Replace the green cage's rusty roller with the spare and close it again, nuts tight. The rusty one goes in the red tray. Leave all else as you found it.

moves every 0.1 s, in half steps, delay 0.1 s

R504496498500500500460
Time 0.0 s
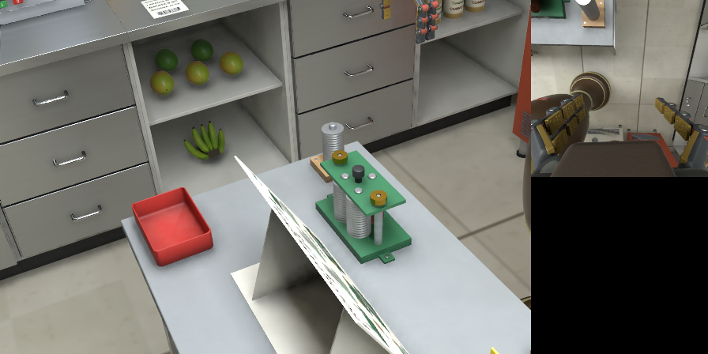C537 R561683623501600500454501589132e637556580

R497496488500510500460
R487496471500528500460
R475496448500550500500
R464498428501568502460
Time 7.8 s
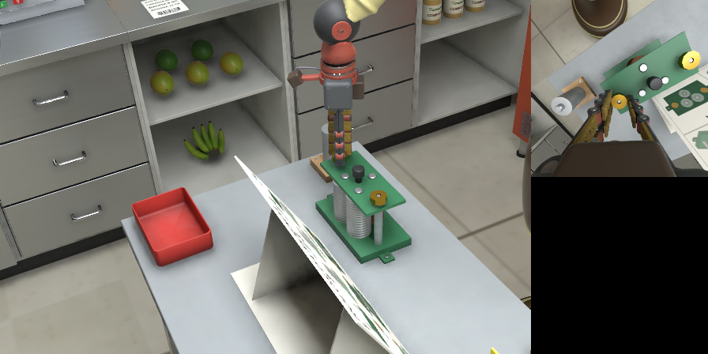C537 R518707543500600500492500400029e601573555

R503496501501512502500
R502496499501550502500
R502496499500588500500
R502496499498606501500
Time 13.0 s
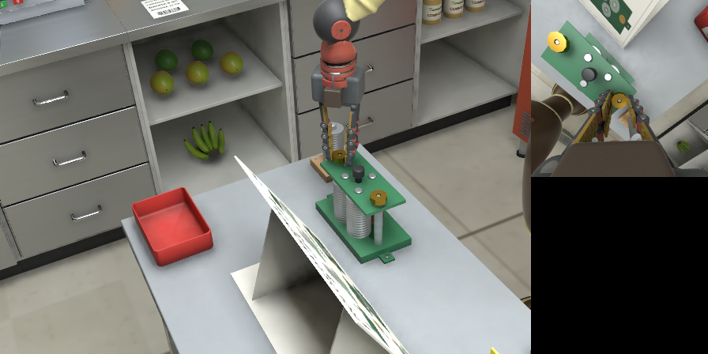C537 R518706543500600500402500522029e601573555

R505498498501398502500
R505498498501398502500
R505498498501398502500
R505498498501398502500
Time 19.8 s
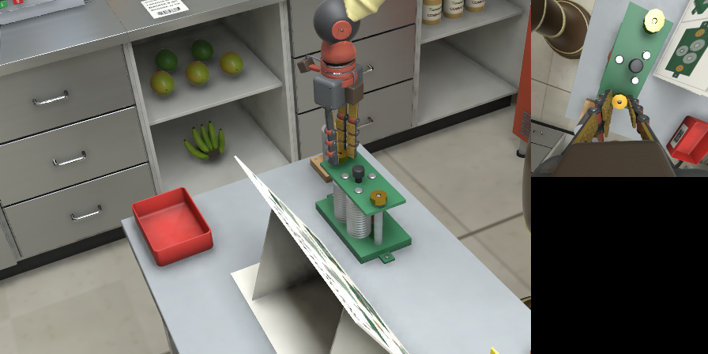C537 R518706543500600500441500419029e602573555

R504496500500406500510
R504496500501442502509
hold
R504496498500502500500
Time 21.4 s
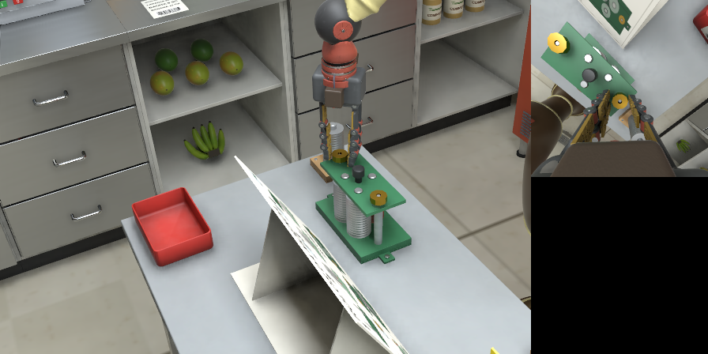C537 R518706543500600500409500541038e602573555

R502496499500608500500
R504496500500608500500
R504496500498610501500
R503498501498610501500
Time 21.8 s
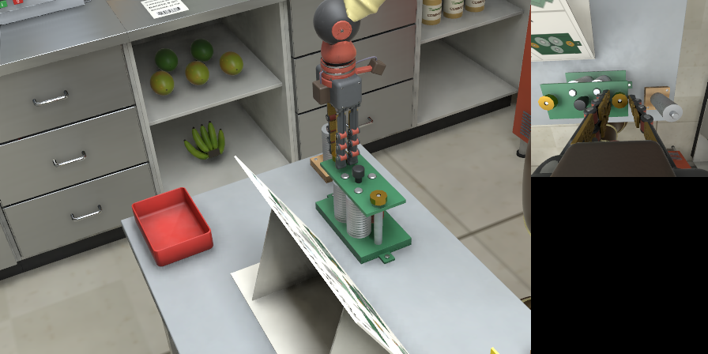C537 R518706543500600500469500595038e602573555

R502496499500608500500
R502496499500608500500
R502496499500608500500
R504498500498608501500
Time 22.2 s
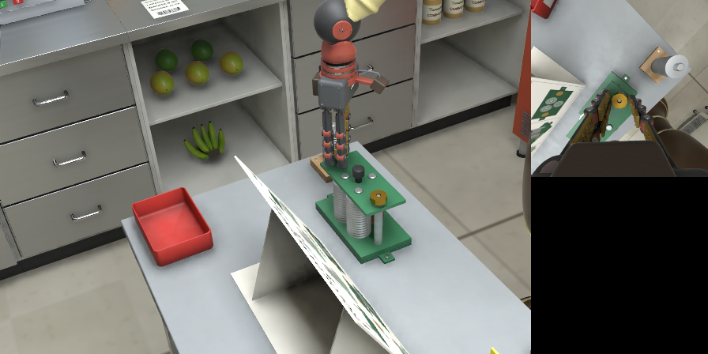C537 R518706543500600500549500587038e602573555

R503496501498608501500
R503496501498608501500
R502496499500608500500
R504498498500610500500
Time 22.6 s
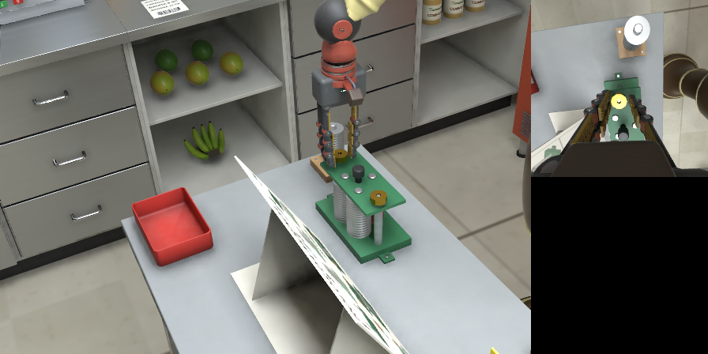C537 R518706543500600500597500523038e602573555

R502496499498602501482
R503496501498566501500
R503496501500528500500
hold
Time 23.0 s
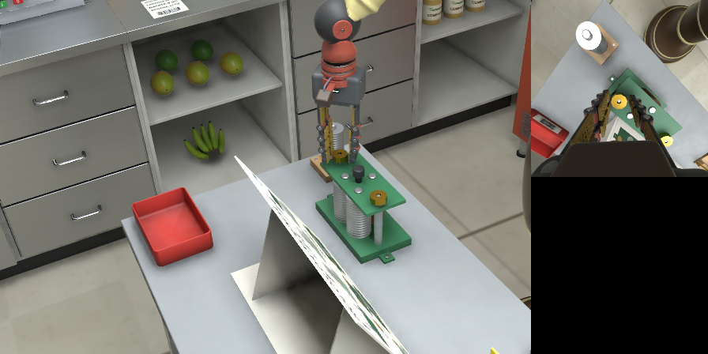C537 R518706543500600500593500463038e602573555

hold
hold
hold
hold
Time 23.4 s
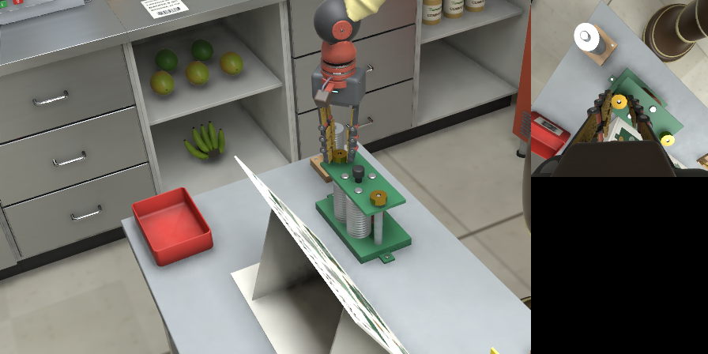C537 R518706543500600500593500462030e602573555

hold
R504496498500458500500
R504496498500414500500
R504496498500398500500
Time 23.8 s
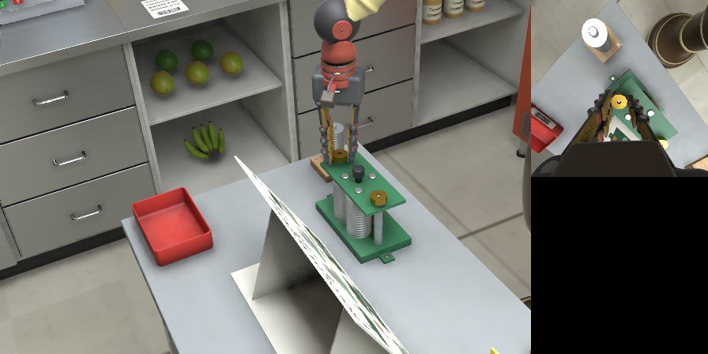C537 R518706543500600500599500483029e602573555

R504496498500398500500
R504496498500400500500
R504496498501400502500
R504496498501398502500
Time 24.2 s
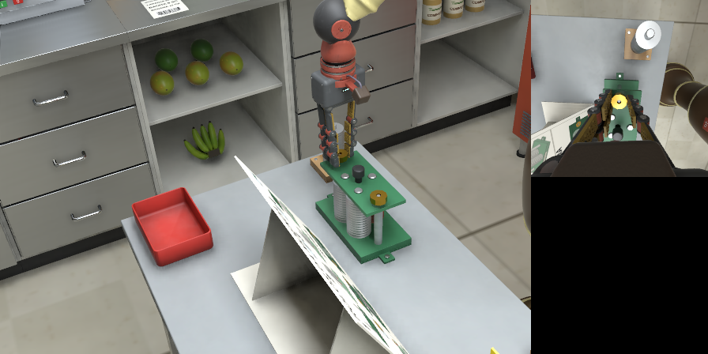C537 R518706543500600500582500557029e602573555

R504496498502398499500
R505496498502398499500
R505496498500398500500
R505496498500398500500
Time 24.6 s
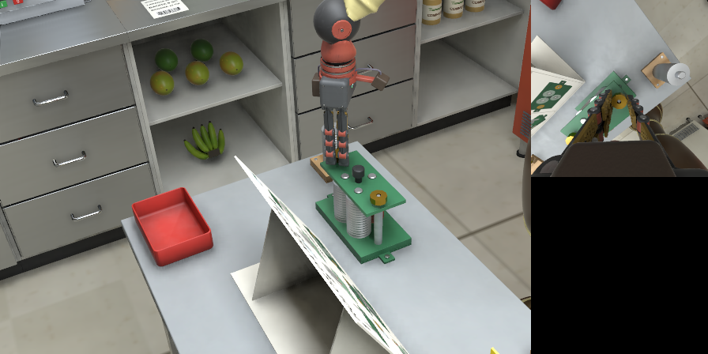C537 R518706543500600500519500598029e602573555

R505496498502398499500
R505496498502398499500
R505496498502398499500
R506496499503400501500
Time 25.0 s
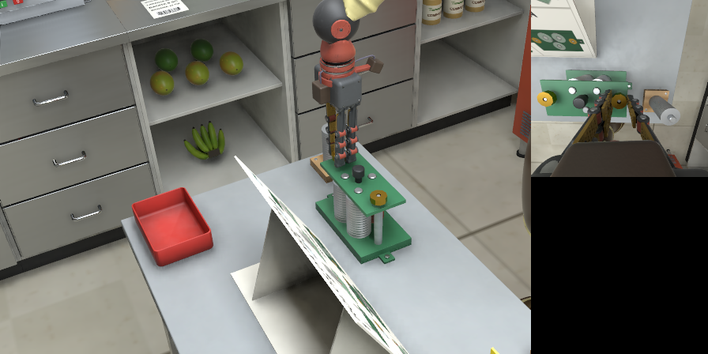C537 R517706543500600500445501583029e602573555

R506496499503400501500
R506496499503398501500
R506496499503398501500
R506496499503398501500
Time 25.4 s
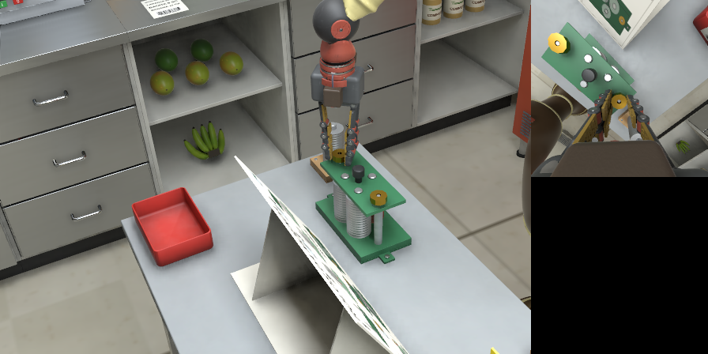C537 R517706543500600500405500531029e602573555

R506496499503398501500
R506496499500398500500
R506496499500398500500
R507496501501398502500
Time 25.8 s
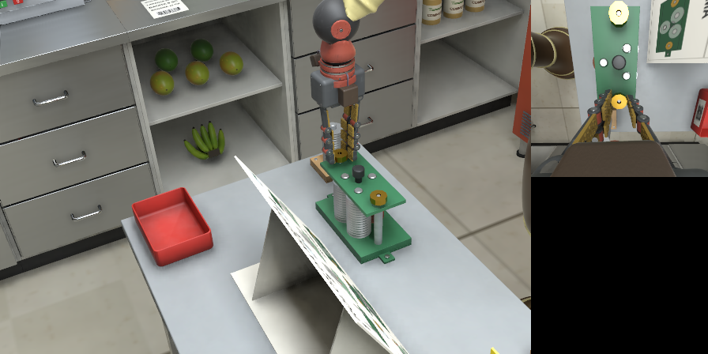C537 R518706543500600500415500447029e602573555

R507496501501398502500
R504496500502400499500
R504496500502406499510
R504496500500442500509
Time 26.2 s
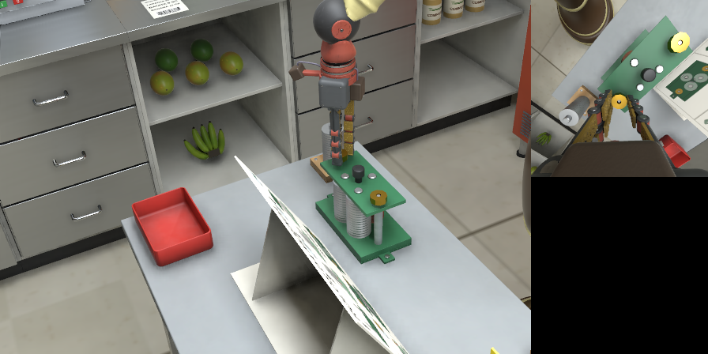C537 R518706543500600500475500403029e602573555

hold
R504496500500502500500
R503496501501512502500
R502498499500548500500
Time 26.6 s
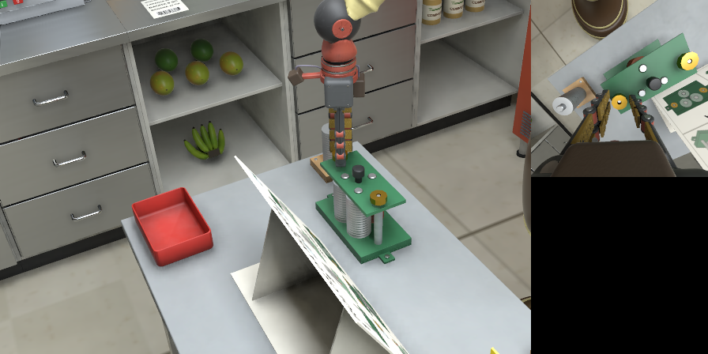C537 R518706543500600499490499401038e602573555

R502498499500586500500
R502498499500602500500
R503496501500604500500
R503496501500604500500
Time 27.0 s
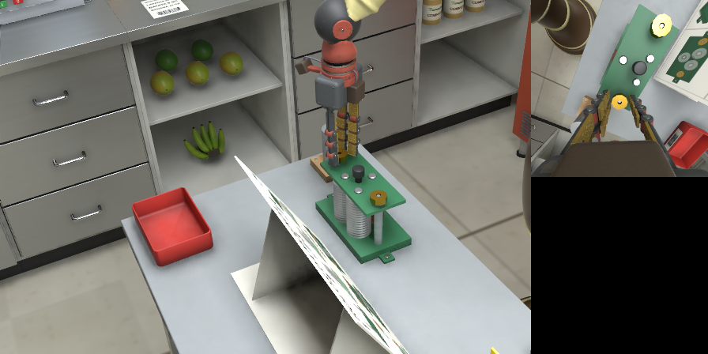C537 R518706543500600500433500426038e602573555

R502496499500604500500
R502496499498606501500
R503496501498606501500
R503496501500604500500
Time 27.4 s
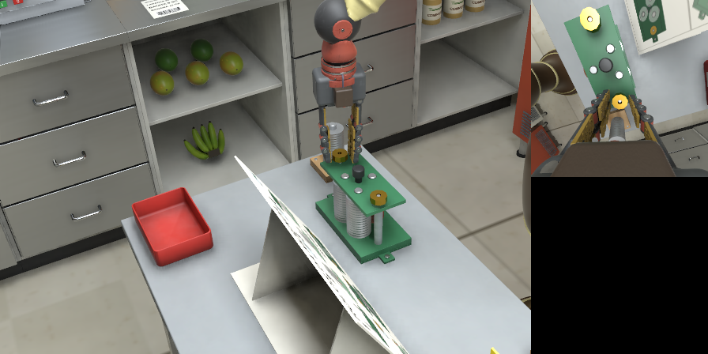C537 R518706543500600500400500496038e602573555

R502498499500604500500
R502498499498604501500
R504496500498606501500
R504496500499606498500
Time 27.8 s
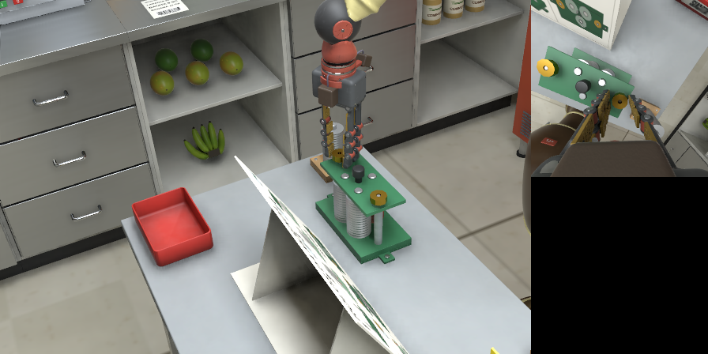C537 R518706543500600500427500569038e602573555

R503496501499604498500
R502498499500604500500
R502496499498604501500
R502496499498604501500
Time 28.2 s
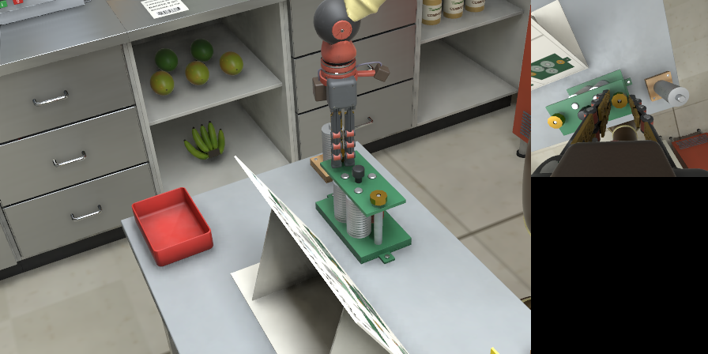C537 R518706543500600500499500600038e602573555

R503496501500606500500
R503496501500606500500
R502496499498604501500
R504496498498604501500
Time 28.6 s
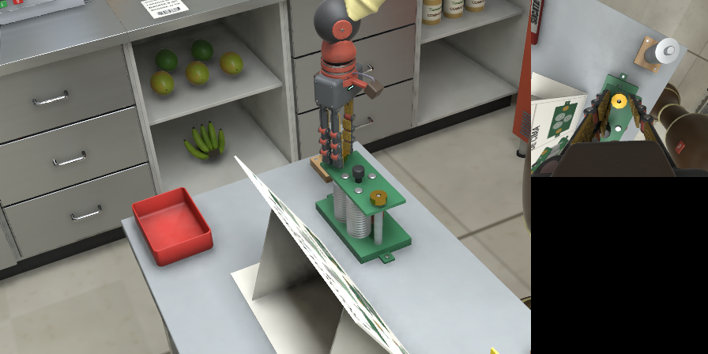C537 R518706543500600500571500570038e602573555

R504498500500604500500
R503498501500604500500
R502496499498606501500
R502496499498606501500
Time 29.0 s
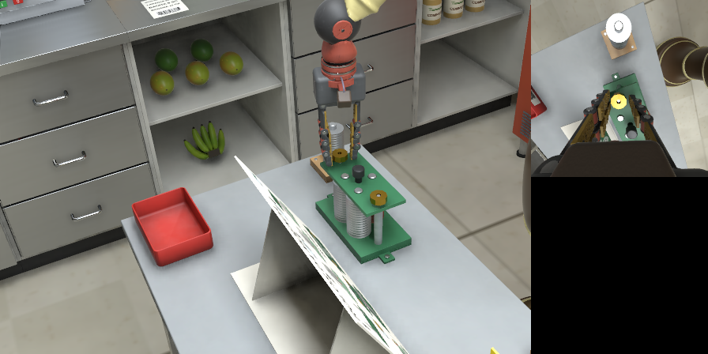C537 R518706543500600500600500498038e602573555

R503496501500604500500
R503496501500604500500
R502496499498598501482
R504498498498564501500
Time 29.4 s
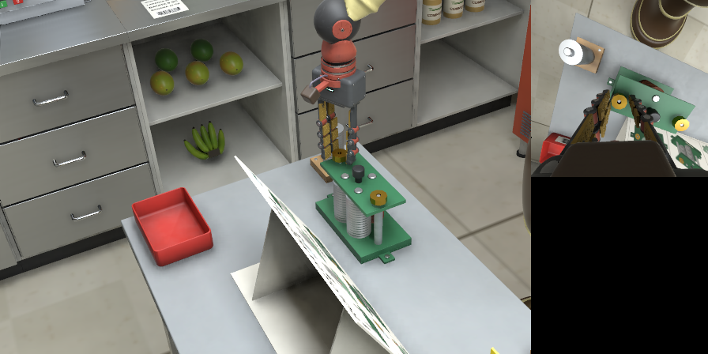C537 R518706543500600500569500428038e602573555

R504498498500526500500
hold
R502496499500502500500
hold
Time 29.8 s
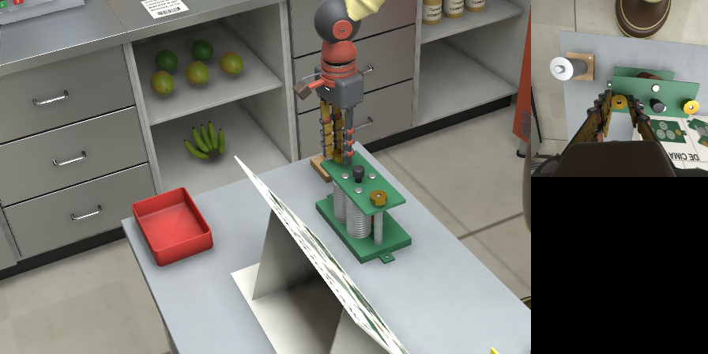C537 R518706543500600500553500415030e602573555

hold
hold
hold
R503496501500454500500
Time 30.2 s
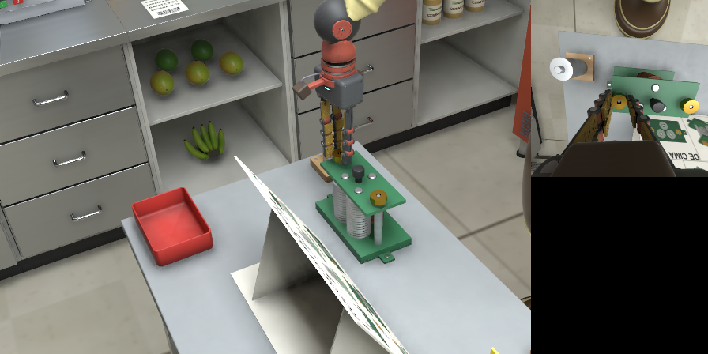C537 R518706543500600500552500415030e602573555

R503496501500410500500
R504496498501396502500
R504496498501394502500
R504496498502394499500
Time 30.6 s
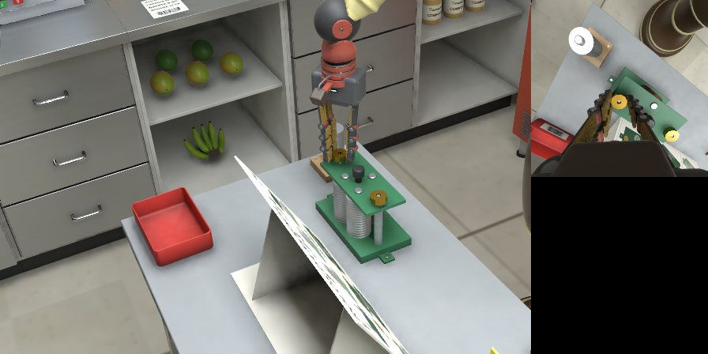C537 R518706543500600500593500462029e602573555

R504496498502394499500
R504496498500394500500
R504496498500394500500
R504496498500394500500
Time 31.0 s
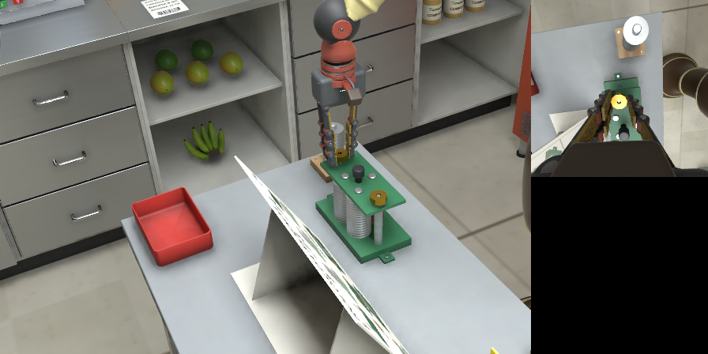C537 R518706543500600500591500541029e602573555

R504496498500394500500
R504496498500394500500
R505496498500394500500
R505496498502394499500
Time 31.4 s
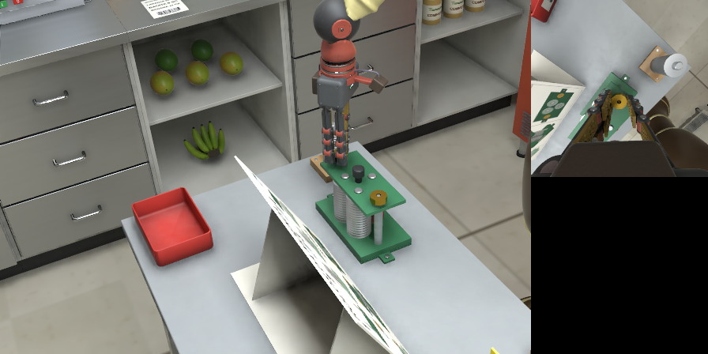C537 R518706543500600500533500594029e602573555

R505496498502394499500
R505496498500394500500
R505496498502394499500
R505496498502394499500
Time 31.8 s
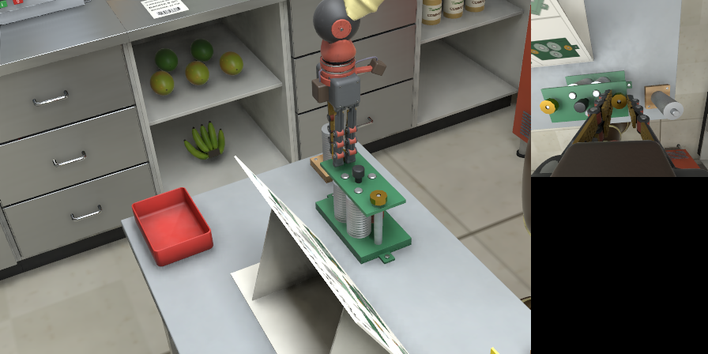C537 R518706543500600500455500589029e602573555

R506496499502394499500
R506496499501394502500
R506496499501394502500
R506496499503394501500
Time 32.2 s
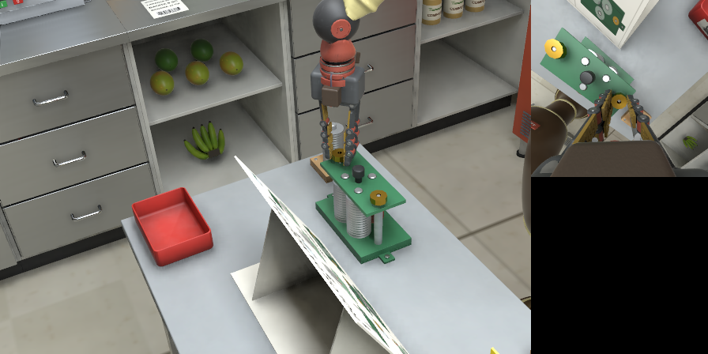C537 R517706543500600499404500529029e602573555

R506496499503394501500
R506494499503394501500
R506494499500394500500
R506492499500394500500
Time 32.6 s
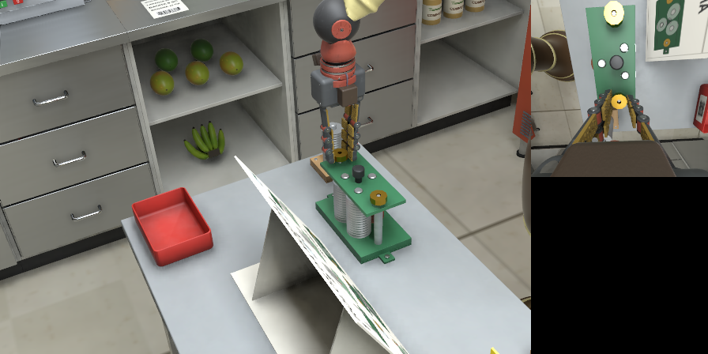C537 R518706543500600500408500460029e602573555

R504492500502394499500
R504492500502394499500
R504492500500400500500
R504492500500438500500
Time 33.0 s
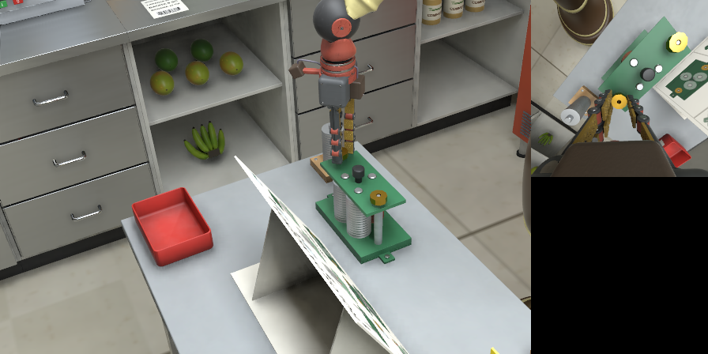C537 R518705543500600500475500403029e602573555

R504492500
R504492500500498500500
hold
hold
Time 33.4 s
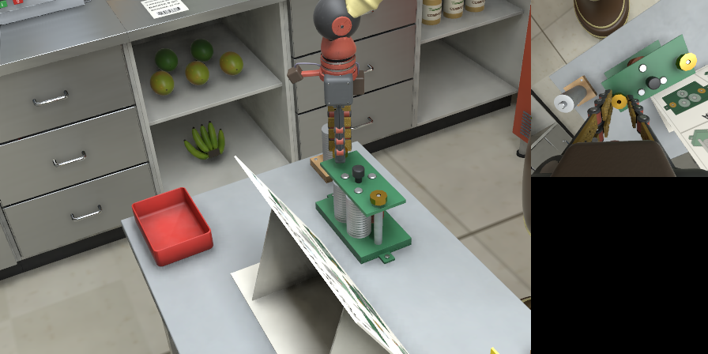C537 R518704543500600500493500400029e603573555

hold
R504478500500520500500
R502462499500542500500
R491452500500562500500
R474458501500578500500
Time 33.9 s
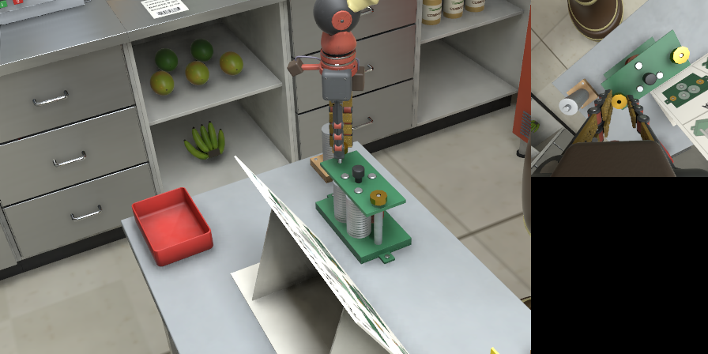C537 R518700543500600500478500403030e605571555

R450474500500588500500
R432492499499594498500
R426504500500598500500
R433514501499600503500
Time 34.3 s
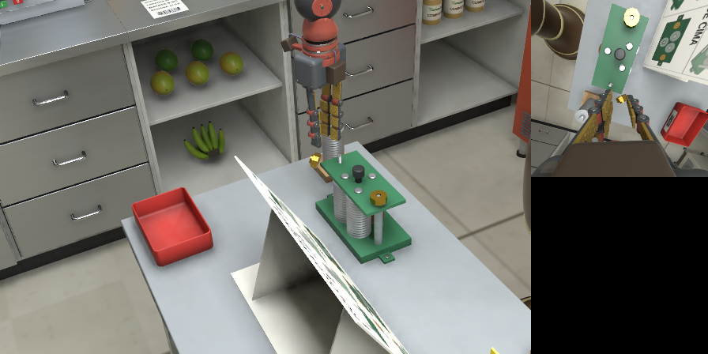C537 R508695542501600500423501436026e599574555

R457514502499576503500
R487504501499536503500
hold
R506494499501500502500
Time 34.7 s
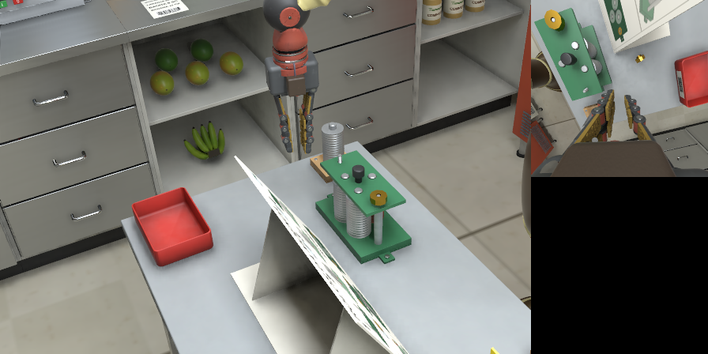C537 R497698543501600500401501484020e591580554

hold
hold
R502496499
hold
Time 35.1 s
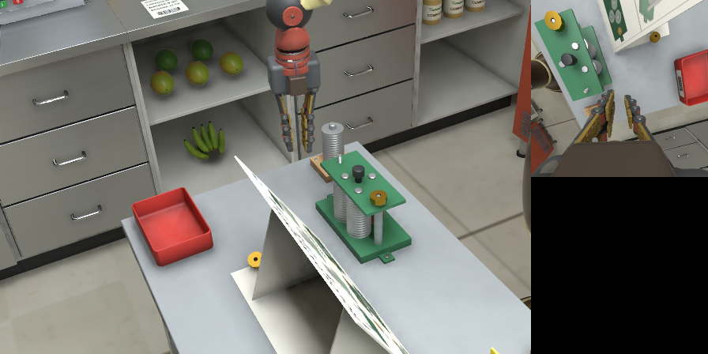C537 R497698543500600500401500484020e591580554

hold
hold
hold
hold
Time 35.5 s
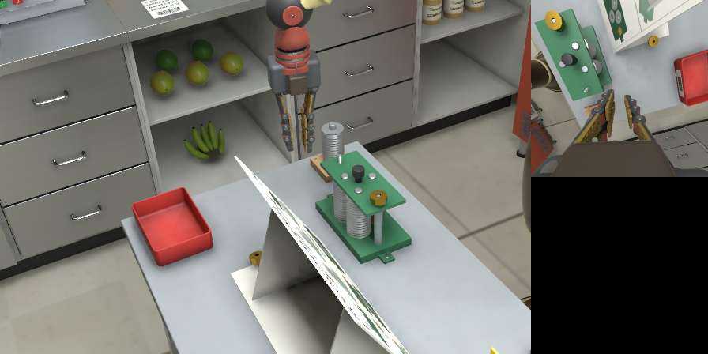C537 R497698543500600500401500484020e591580554

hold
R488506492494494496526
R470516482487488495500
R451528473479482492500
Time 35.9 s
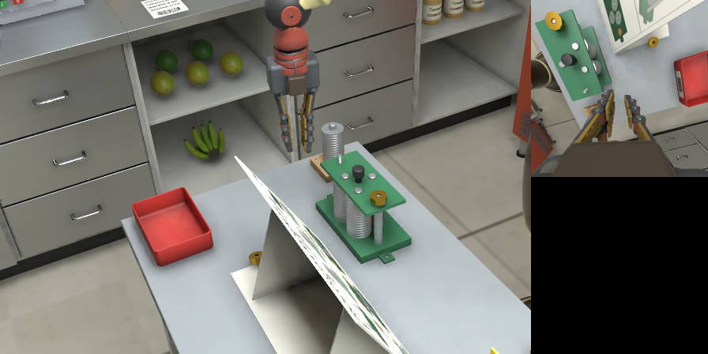C537 R496698542501600498402501482020e589581555

R439534466474478490500
R435540461469476490500
R438542458470476491500
R449540455474480496500
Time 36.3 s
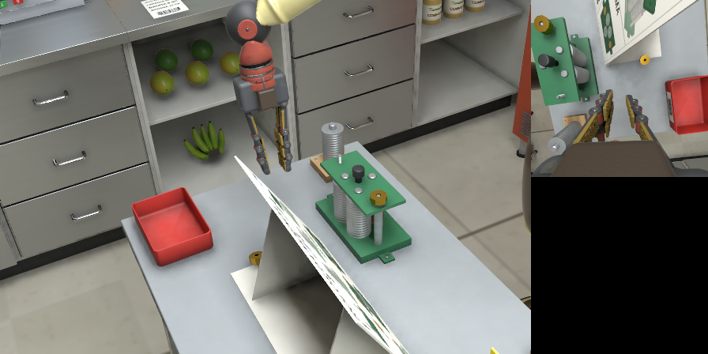C537 R485705536509598484405504469026e574598556

R460538450478484499500
R473536449485490500500
R482536449489494500500
R489534446
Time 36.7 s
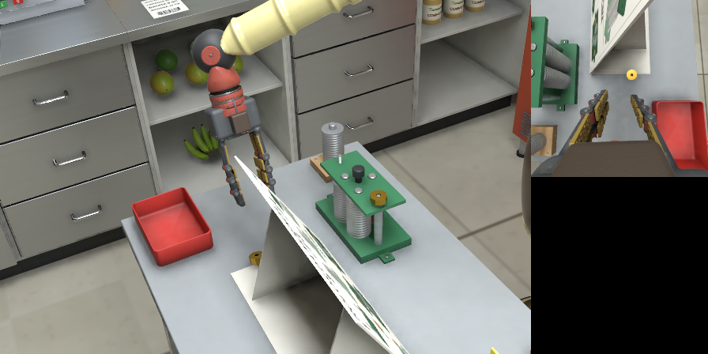C537 R473716525518593468411502455046e562618555

R496536447496498502500
R499530454
R500522465
R503508481
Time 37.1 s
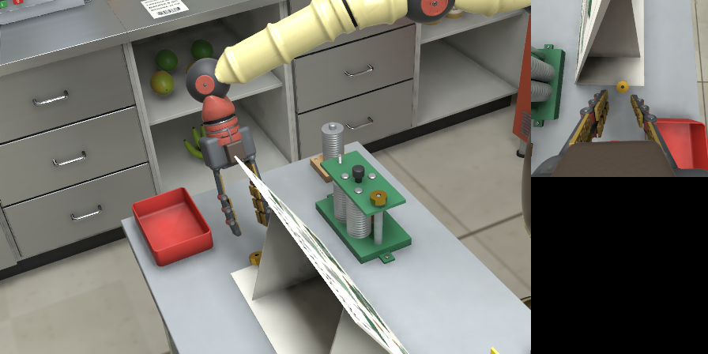C537 R471724514519592466412501453046e559628550

R504500494
hold
R504496500
R505498498500500500497
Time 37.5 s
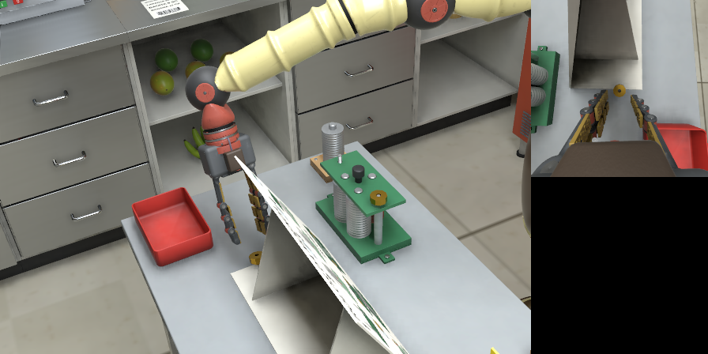C537 R471726511518592465411500453046e559630549

R509508490500502500500
R513520481502504499500
R514526478
R513526481500502500500
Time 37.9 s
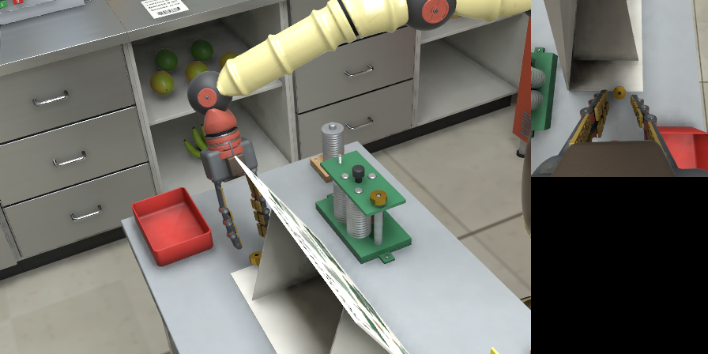C537 R472728509518592466411501455046e559630548

R511524486
R509520491500500500477
R507510495
R505502496
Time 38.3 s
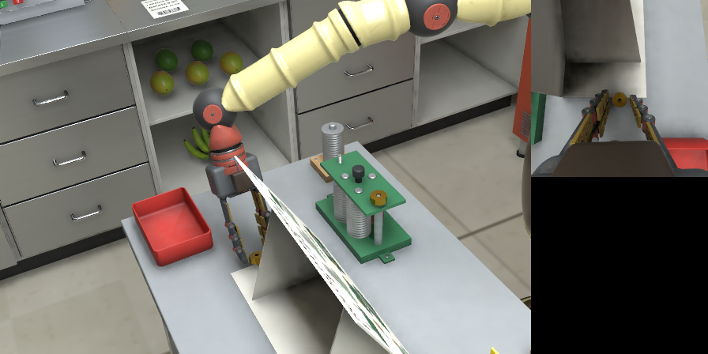C537 R474734506518592466411501455040e559632546

hold
hold
hold
hold
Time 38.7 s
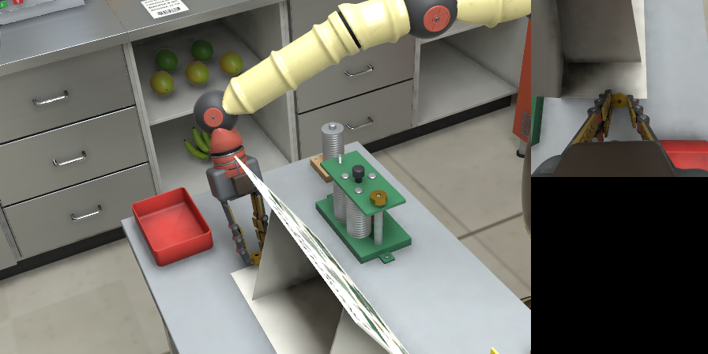C537 R474735506518592466411501455029e559633546

hold
R506496499
hold
hold
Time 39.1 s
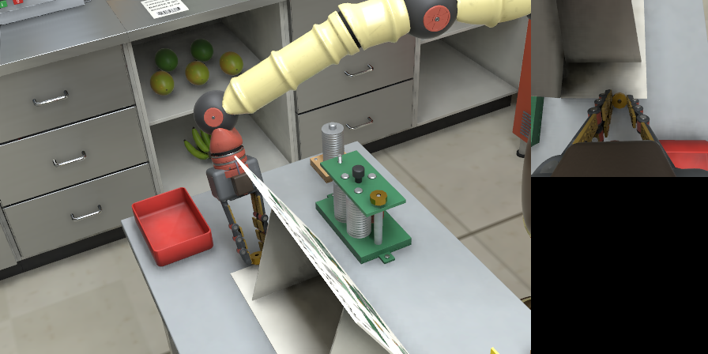C537 R474735506518592466411501455029e559632546

hold
R499480507
R495464519500502500500
R497454532504510498500
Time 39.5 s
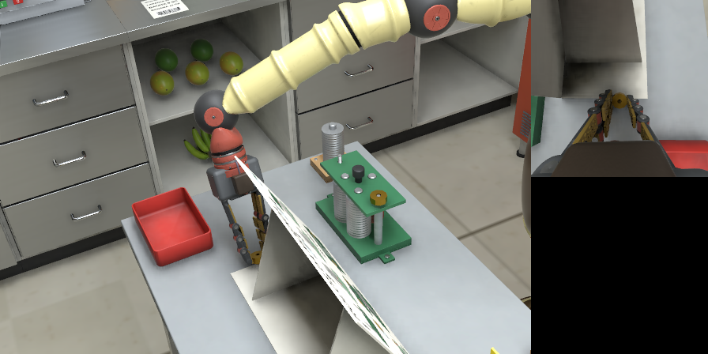C537 R474734506519592466411501455029e559632546

R503456542509518496500
R512466558517536495500
R522476569523552492500
R531484570525560493500
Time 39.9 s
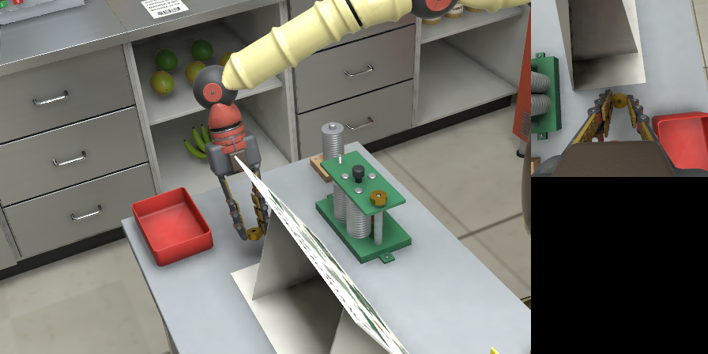C537 R473726516515594469405506470029e561623550

R533488564525566493500
R536492556523568497500
R539496548521568497500
R541496543518568501500
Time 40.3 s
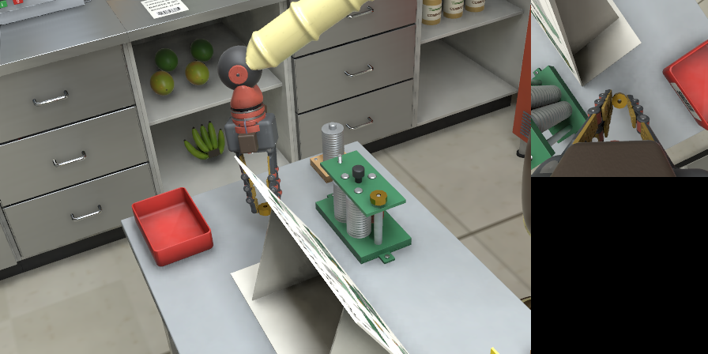C537 R480724530507598481403511520029e569607554

R542498541516568502500
R541502539512566503500
R537510534511560506500
R526526524507542506500
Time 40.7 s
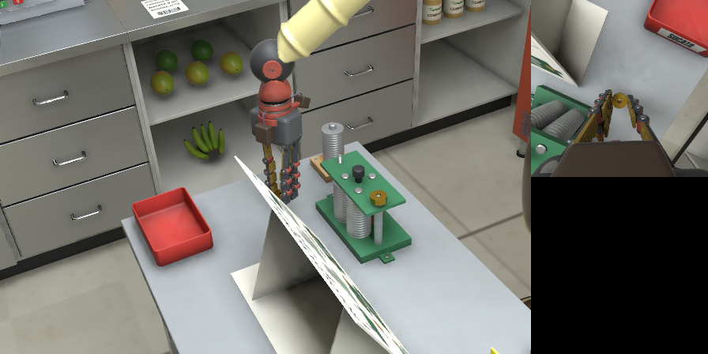C537 R488725540498600491426505567029e577596555

R516538512503524503500
R509540505502510499500
R503528501502502499515
R502512499501500502500
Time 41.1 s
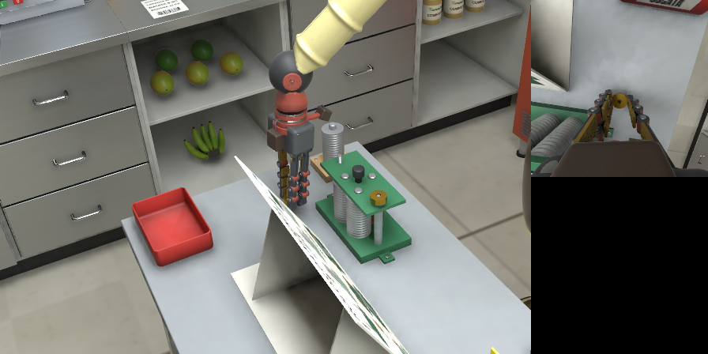C537 R492733543494600495442500581029e578597555

hold
R506496499
R504496498500502500500
hold
